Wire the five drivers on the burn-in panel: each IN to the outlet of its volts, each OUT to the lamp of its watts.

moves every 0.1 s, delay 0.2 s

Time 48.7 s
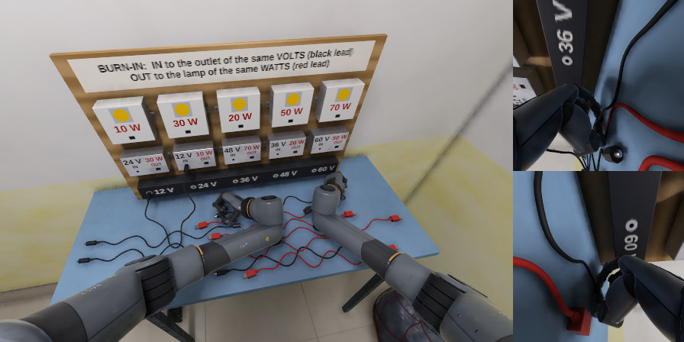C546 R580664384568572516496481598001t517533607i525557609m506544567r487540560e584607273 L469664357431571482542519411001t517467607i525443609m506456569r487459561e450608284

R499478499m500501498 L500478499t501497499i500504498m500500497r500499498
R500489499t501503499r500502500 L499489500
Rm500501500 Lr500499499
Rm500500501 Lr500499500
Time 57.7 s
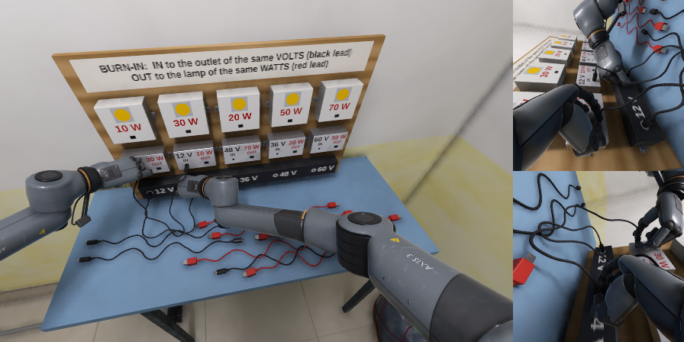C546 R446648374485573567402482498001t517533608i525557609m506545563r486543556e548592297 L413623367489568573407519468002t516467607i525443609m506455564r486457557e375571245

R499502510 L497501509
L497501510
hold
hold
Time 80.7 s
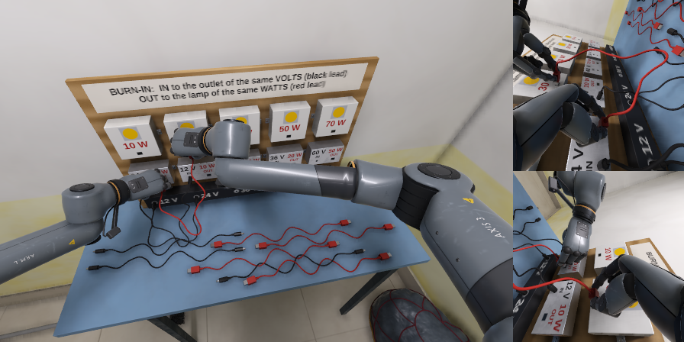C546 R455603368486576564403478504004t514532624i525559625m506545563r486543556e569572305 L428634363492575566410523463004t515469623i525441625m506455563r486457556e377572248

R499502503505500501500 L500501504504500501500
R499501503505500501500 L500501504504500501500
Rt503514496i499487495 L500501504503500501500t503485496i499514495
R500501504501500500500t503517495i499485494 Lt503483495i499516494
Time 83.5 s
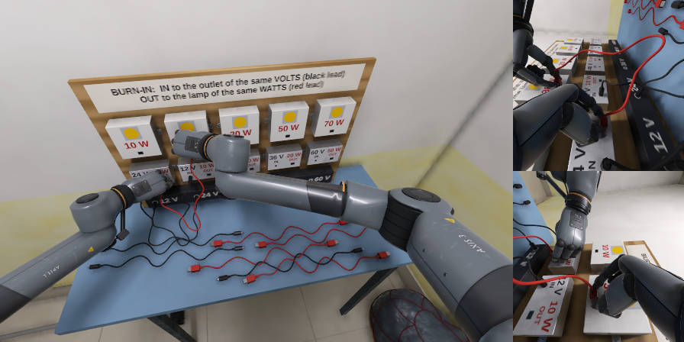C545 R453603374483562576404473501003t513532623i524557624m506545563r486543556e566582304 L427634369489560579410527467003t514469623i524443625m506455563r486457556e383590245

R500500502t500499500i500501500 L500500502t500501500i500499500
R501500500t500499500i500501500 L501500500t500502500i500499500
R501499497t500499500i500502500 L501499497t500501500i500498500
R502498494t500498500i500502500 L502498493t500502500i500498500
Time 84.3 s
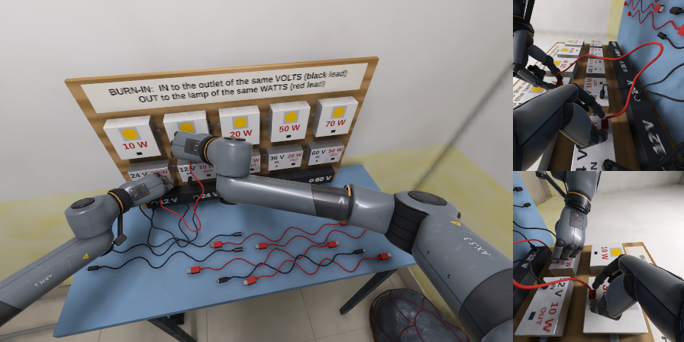C546 R455601367483562576404473501015t515524623i525567625m506544567r487541559e570583300 L428632362489560579409527467016t515477624i525434625m506456567r487459560e382588237

R513491466t501500500m500500505r500500504 L501491463t501499500i500499500m500500505r500500504
R521497460m500500504r500500503 L497497456m500501504r500500503
R524500457 L495500452
R522500460 L495500455
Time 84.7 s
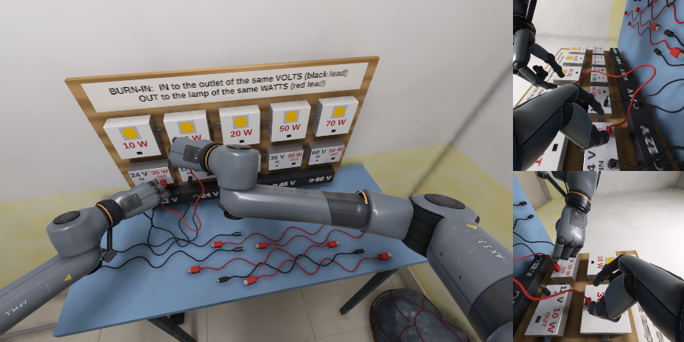C546 R460597352483562576404472501017t516523623i526569625m506544574r487540566e579584297 L429628346490561579410527467017t516477623i525431625m506456574r487460566e381584222

R514500475 L496500472m500500501
hold
hold
hold
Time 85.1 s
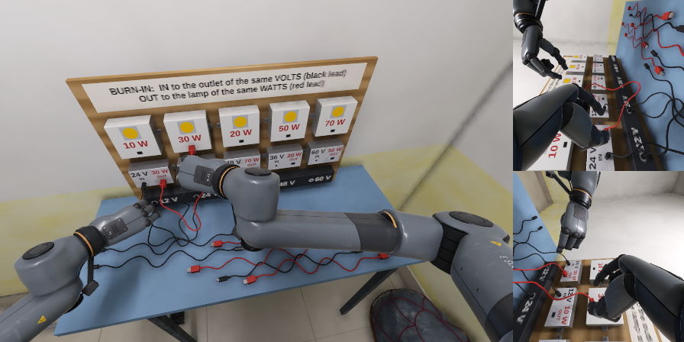C546 R466597342483562577404472501017t516523623i526569625m506544574r487540567e585587293 L427628334489560579410527467017t516477623i526431625m506456575r487460567e384582210

hold
R501499498
R502499497 L501499497
R502499497 L501499498
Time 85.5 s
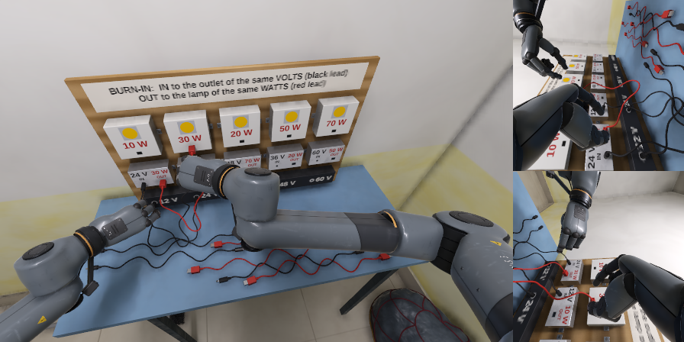C546 R466597342483562576404473501017t516523623i526569625m506544574r487540567e586587292 L427628334489561579410527467017t516477623i526431625m506456575r487460567e384582209

hold
R500500500 L500500500
hold
hold
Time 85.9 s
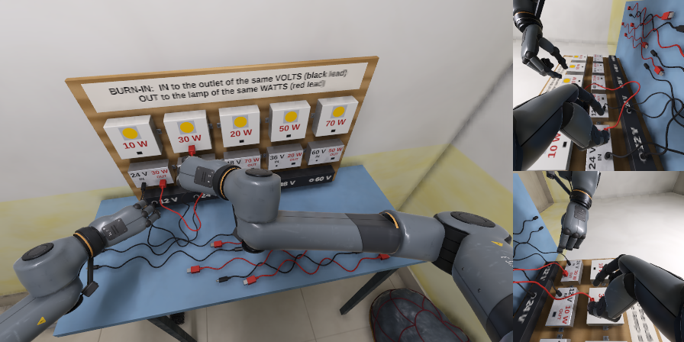C546 R467597341483562576404473501017t516523623i526569625m506544574r487540567e586587292 L427628334489561579410527467017t516477623i526431625m506456575r487460567e384582209

hold
Lt500503501i500495501
Lt500513502i501484502
Lt500525501i502476501
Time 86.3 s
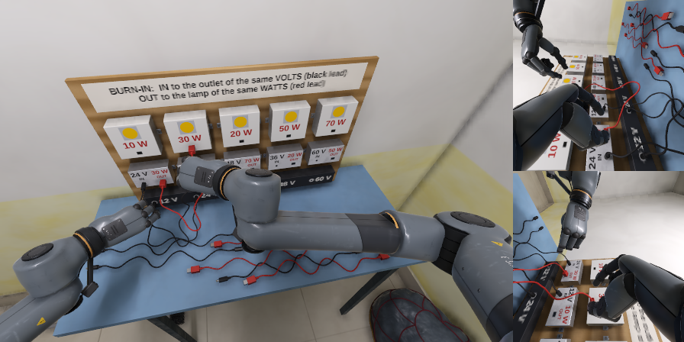C546 R467597341483562576404473501017t516523623i526569625m506544574r487540567e586587292 L427628334489560579410527467018t516477624i526430625m506456575r487460567e384582209

Lt501528499i503471498
Lt501524496i502479496
hold
hold
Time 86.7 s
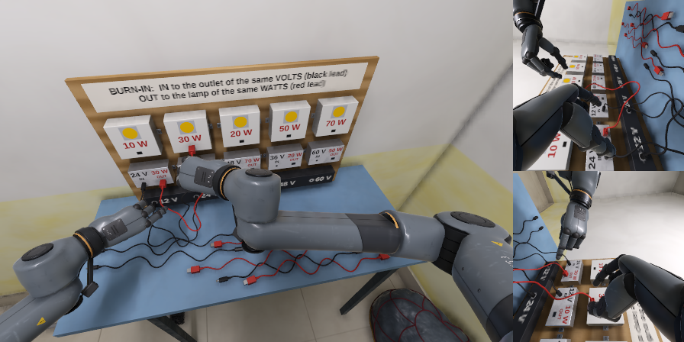C546 R467597341483562576404473501017t516523623i526569625m506544574r487540567e586587292 L427628334489560579410527467063t517506624i529398625m506456575r487460567e384582209

hold
hold
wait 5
L495504511498500500500t500488502i500502500
L490509522496500501500t500484501i499508500
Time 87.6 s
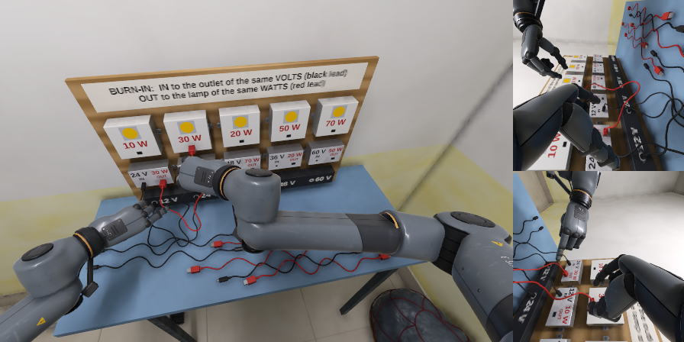C546 R467597341483562576404473501017t516523623i526569625m506544574r487540567e586587292 L427628334489560579410527467069t517513622i529399625m506456575r487460567e384582209

L483514527495500501500t500483496i499509499
L478517527495500501500t500486490i499507499
L479515527495500501500t500487485i500507493
L483509526495499501500t500489489i499511486
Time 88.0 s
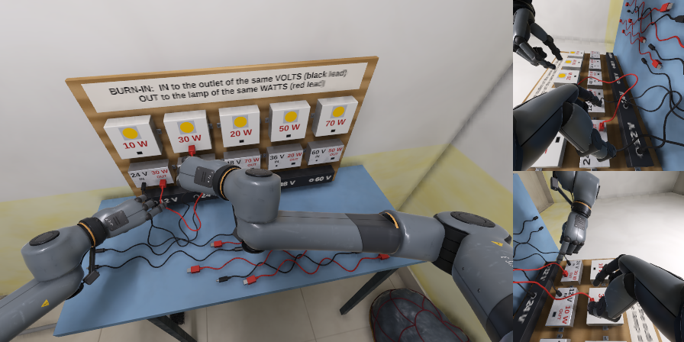C546 R467597341483562576404473501017t516523623i526569625m506544574r487540567e586587292 L422633342489565575409524466046t517495621i528409625m506456575r487460567e380580221

L489503524495499501500t500489494i499511485
L494501519496500501500t500490498i499510490
L498500511t500495499i499510496
L499499503499500500500t500497500i499510499
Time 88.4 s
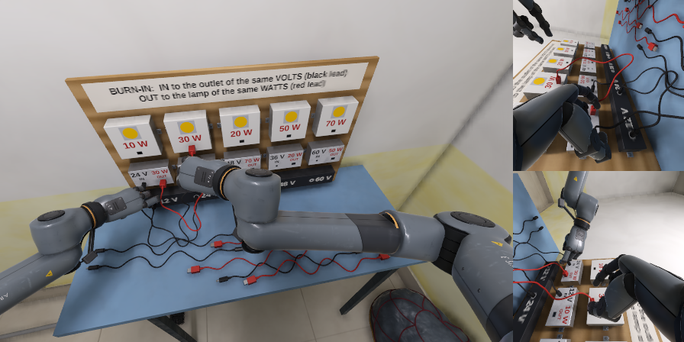C546 R467597341483562576404473501017t516523623i526569625m506544574r487540567e586587292 L415637353487570571409520463025t517481608i527422611m506456575r487460567e377576234

L500499499t500499500i500505500
Li500504500
hold
Lt500498500
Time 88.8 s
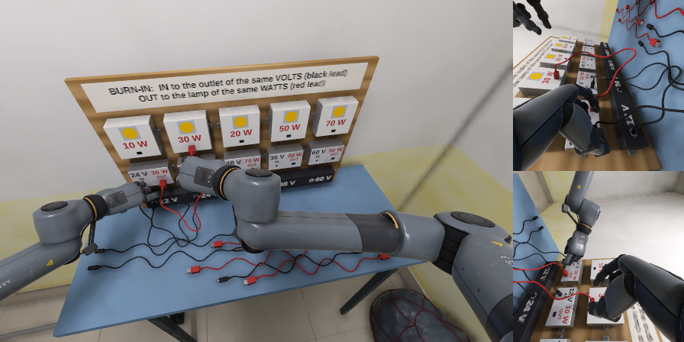C546 R467597341483562576404473501017t516523623i526569625m506544574r487540567e586587292 L415637355487571570409520463015t517476608i526432609m506456575r487460567e377575235

L500500501t500499499i500502499m500500499
L500500502t499500500i500500501m500499500
Lt500499499i500502499m500500499
Lt501494499i500506498m500500497r500500498
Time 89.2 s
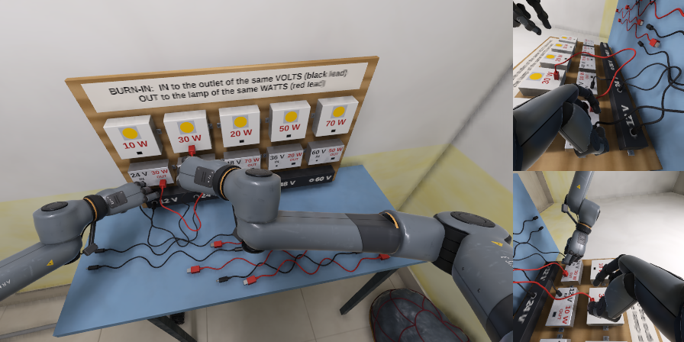C546 R467597341483562576404473501017t516523623i526569625m506544574r487540567e586587292 L415637355487571570409520463013t518475607i526435608m506456575r487460567e377575236

Lt500499500i500499500m500500501r500500501
Lm500500501r500500501
L500500502r500500501
L499500507500500501500
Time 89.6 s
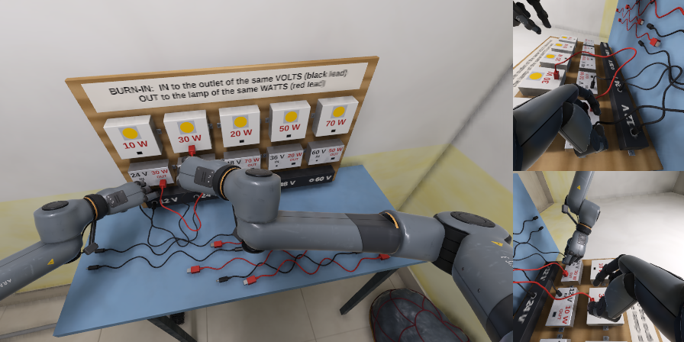C546 R467597341483562576404473501017t516523623i526569625m506544574r487540567e586587292 L415637355487571570409520463009t518472607i526436608m506456574r487460566e377575236

L498500511
L498499512500500501500
L498499509
hold
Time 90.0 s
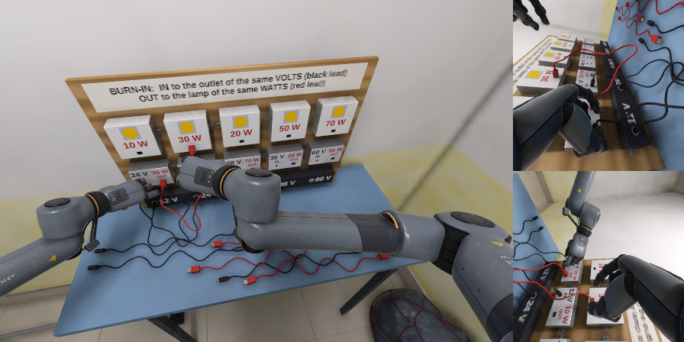C546 R467597341483562576404473501017t516523623i526569625m506544574r487540567e586587292 L414637359487571570409519463012t517474607i526434609m506456575r487460567e377575240

hold
hold
hold
Lt500499500i500501500
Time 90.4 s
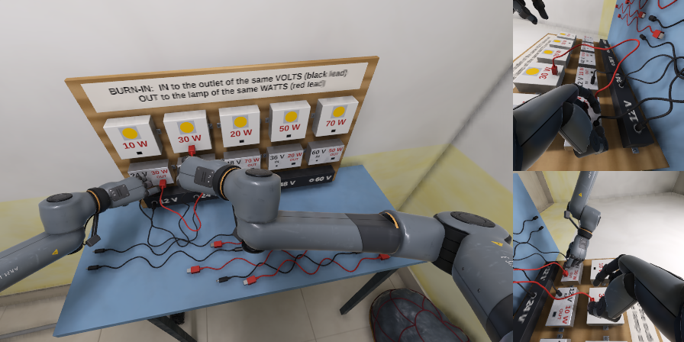C546 R467597341483562576404473501017t516523623i526569625m506544574r487540567e586587292 L414637360486571570409519463012t517474607i526434609m506456575r487460567e377575240

L500501500t500498499i500502499
L500500502t500499500i500501500
L500499504t500498499i500502499r500500499
L501499504500501499500t500500501i500500501r500500499
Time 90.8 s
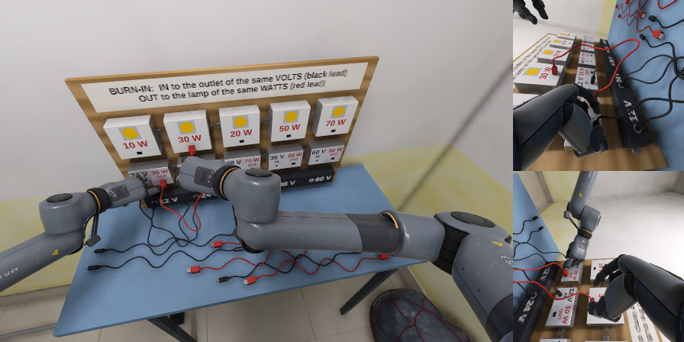C546 R467597341483562576404473501017t516523623i526569625m506544574r487540567e586587292 L414637361486571570409519463010t517472607i526435608m506456575r487460567e377575241

Lr500500501
L500500500500500500500r500500501
hold
hold
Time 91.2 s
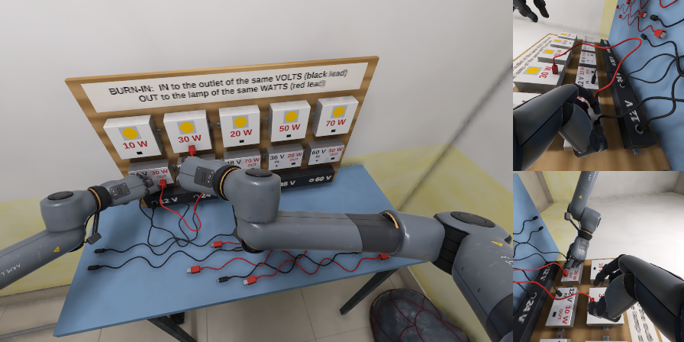C546 R467597341483562576404473501017t516523623i526569625m506544574r487540567e586587292 L414637362487571570409519464010t517472608i526435609m506456575r487460567e377575242

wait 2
Lt500495500i499505500
hold
Li499506500
Li499506500
Lt500504500i499506500
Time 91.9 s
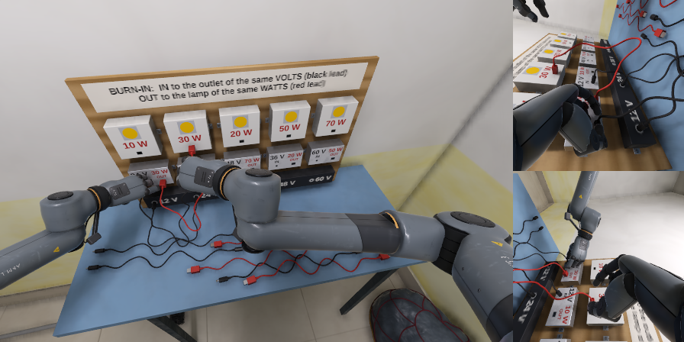C546 R467597341483562576404473501017t516523623i526569625m506544574r487540567e586587292 L414637362487571570409519464004t517468608i525439609m506456575r487460567e377575242

Li499506500
Li499506500
Lt501496499i500502498r500500499
Lt501490497i500505495m500500497r500500497
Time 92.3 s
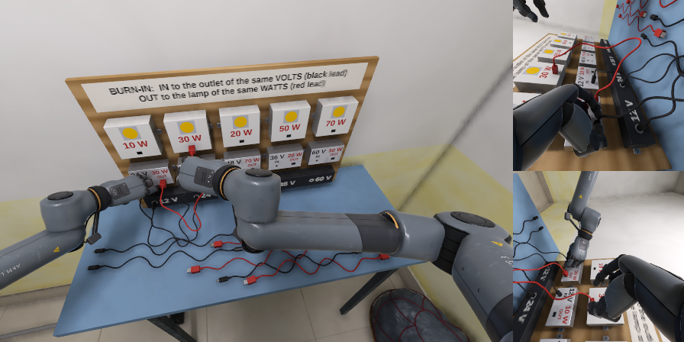C546 R467597341483562576404473501017t516523623i526569625m506544574r487540567e586587292 L414637362487571570409519464003t517471608i524447610m506456575r487460567e377575242

Lt501486495i499508493
Li499508495m500500497r500500497
Lt501488495i499509495m500500497r500500497
Lt502487494i499510494m500500497r500500497
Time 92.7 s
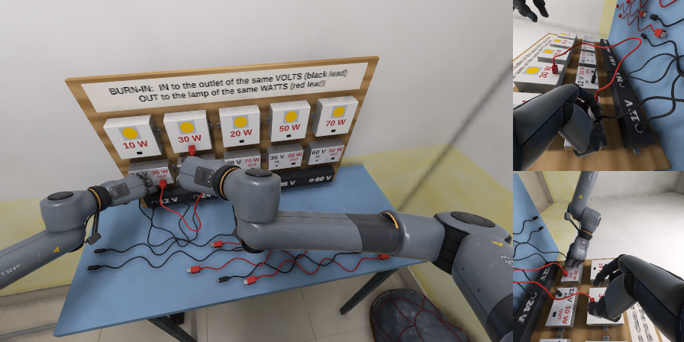C546 R467597341483562576404473501017t516523623i526569625m506544574r487540567e586587292 L414637362487571570409519464000t517467607i524449607m506456572r487460564e377575242

Lt502486494m500500497r500500497
Li499510494m500500497r500500497
L502499501m500500497
Lm500500497r500499497
